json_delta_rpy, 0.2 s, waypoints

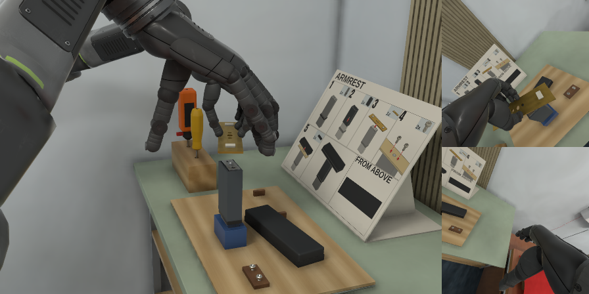R 556 -63 1060, 0 0 -100, 100 0 0, 96, tips 15 -12 123, 21 106 124, 4 106 125, -13 107 122, -28 104 102. L 615 318 947, 2 2 -100, -100 1 -2, 28, tips 14 -29 124, 22 -70 125, 5 -74 126, -12 -67 122, -27 -69 109. Camera 527 -570 1236, 8 94 -34, 100 -8 0

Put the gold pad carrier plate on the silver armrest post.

{"right": {"position": {"x": -0.2, "y": 0.0, "z": 0.2}, "rotation": {"roll": 0.1, "pitch": -0.1, "yaw": 0.0}}, "left": {"position": {"x": -0.1, "y": -18.4, "z": -12.7}, "rotation": {"roll": 0.4, "pitch": -0.5, "yaw": 9.2}, "grip": 0.13, "thumb": {"thumb_x": 5.3, "thumb_y": -31.8, "thumb_z": -14.0}, "index": {"index_x": -1.5, "index_y": 17.2, "index_z": -5.4}, "middle": {"middle_x": -0.3, "middle_y": 12.2, "middle_z": -4.0}, "ring": {"ring_x": 0.0, "ring_y": 0.1, "ring_z": 0.0}, "little": {"little_x": -0.5, "little_y": -0.2, "little_z": 0.5}}}
